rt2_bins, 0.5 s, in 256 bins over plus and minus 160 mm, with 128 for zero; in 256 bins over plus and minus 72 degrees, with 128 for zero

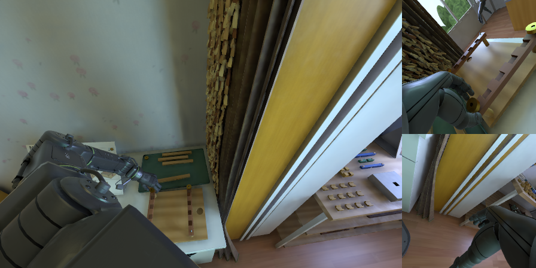R 222 -260 734, -9 -3 -100, 95 29 -10, 81, tips 13 -10 103, 18 89 104, 3 90 105, -11 90 102, -24 88 86. L 277 459 842, 0 0 -100, -46 89 0, 32, tips 13 -17 104, 20 -62 105, 6 -61 105, -8 -34 54, -18 -33 49. Base. Head 35 45. Camera 117 49 1596, 58 41 -70, 58 -81 0

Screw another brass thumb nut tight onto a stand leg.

0 128 128 128 128 128 128 0 128 128 128 128 128 128 128 128 128 128 128 128 128 128 128 128 128 128 129 128 157 153 128 128 128 128 128 128 128 128 128 128 128 129 128 128 128 128 128 128 128 128
